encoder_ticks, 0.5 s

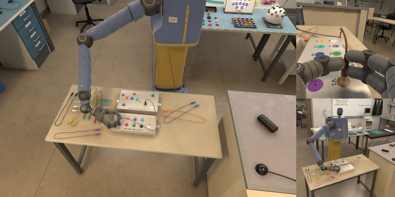R joints 54 63 -86 71 2 63 149, 823 -448 80, 31 94 -14, 95 -31 0, 1, tips 0 -13 159, 15 10 161, -15 12 161. Torso joints 725. Base. Camera 1591 -227 1249, -64 -1 -77, -1 100 0
2659,2770,1069,2854,2066,2764,3745,1,0,-13,159,15,10,161,-15,12,161,725,0,0,2048

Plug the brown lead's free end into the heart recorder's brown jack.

2659,2767,1066,2854,2070,2762,3748,0,0,11,141,15,-9,148,-15,-9,148,725,0,0,2048
